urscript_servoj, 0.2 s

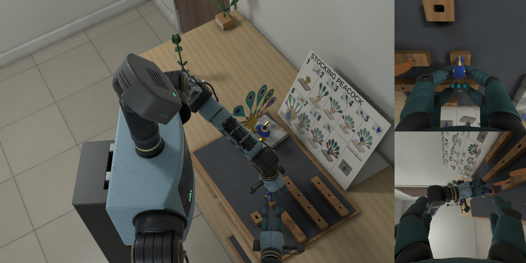R joints 0 29 -47 95 111 -38 76, 327 60 216, 11 97 -20, 4 -21 -98, 112, tips 19 -66 131, 19 66 131, -19 66 131, -19 -66 131. L joints 4 43 -49 100 21 -69 -11, 344 240 61, 15 9 -99, -51 86 0, 6, tips 19 10 131, 19 -12 130, -19 -6 130, -19 7 129. Torso joints 928. Base. Camera 310 -729 1669, -12 61 -78, 99 2 -14
servoj([0.0082, 0.5007, -0.8168, 1.6624, 1.9340, -0.6590, 1.3337]) # right
rq_move(0) # right
set_thumb([0.019, -0.066, 0.131]) # right
set_index([0.019, 0.066, 0.131]) # right
set_middle([-0.019, 0.066, 0.131]) # right
set_ring([-0.019, -0.066, 0.131]) # right
servoj([0.0625, 0.7441, -0.8520, 1.7494, 0.3668, -1.1968, -0.1929]) # left
rq_move(242) # left
set_thumb([0.019, 0.010, 0.131]) # left
set_index([0.019, -0.012, 0.130]) # left
set_middle([-0.019, -0.006, 0.130]) # left
set_ring([-0.019, 0.007, 0.129]) # left
set_torso([0.928])
set_base([0.000, 0.000, 0.0000])

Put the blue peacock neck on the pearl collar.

servoj([0.0085, 0.5011, -0.8173, 1.6628, 1.9334, -0.6585, 1.3349]) # right
servoj([0.0616, 0.7499, -0.8495, 1.7606, 0.3699, -1.2031, -0.1917]) # left
rq_move(255) # left
set_thumb([0.019, 0.007, 0.129]) # left
set_index([0.019, -0.007, 0.128]) # left
set_middle([-0.019, -0.004, 0.128]) # left
set_ring([-0.019, 0.005, 0.128]) # left
set_base([0.000, 0.000, 0.0001])
